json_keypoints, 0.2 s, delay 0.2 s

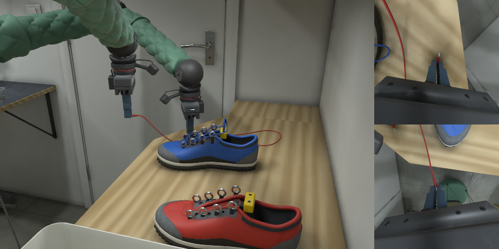R 547 255 131, 0 0 -100, 22 -98 0, 4. L 711 387 15, 0 0 -100, -28 96 0, 4. Base. Camera 863 -610 467, -15 91 -38, 99 15 -1
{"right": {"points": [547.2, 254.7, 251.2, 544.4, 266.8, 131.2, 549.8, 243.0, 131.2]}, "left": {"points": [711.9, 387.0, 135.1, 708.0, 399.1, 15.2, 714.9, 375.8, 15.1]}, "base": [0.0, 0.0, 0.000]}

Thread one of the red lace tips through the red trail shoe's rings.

{"right": {"points": [544.7, 256.0, 260.9, 543.1, 265.5, 140.9, 547.8, 245.8, 141.0]}, "left": {"points": [685.5, 403.1, 192.2, 685.1, 411.7, 72.1, 691.4, 392.5, 72.4]}, "base": [0.1, 0.0, 0.000]}
